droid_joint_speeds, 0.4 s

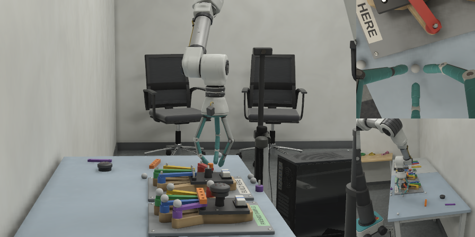R joints 53 88 -106 113 -118 44 -62, 216 -417 45, 0 0 -100, 16 -99 0, 31, tips 0 -22 200, 19 11 200, -19 11 200. Torso joints 531. Base. Camera 1352 867 458, -60 -78 -16, -79 61 0

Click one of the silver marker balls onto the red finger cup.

[-0.08, -0.12, -0.01, -0.12, -0.05, -0.06, 0.32, 0.82, 0.000, 0.000, 0.000, 0.000, 0.000, 0.000, 0.000, 0.000, 0.000, 0.000, 0.000, 0.000, 0.000]
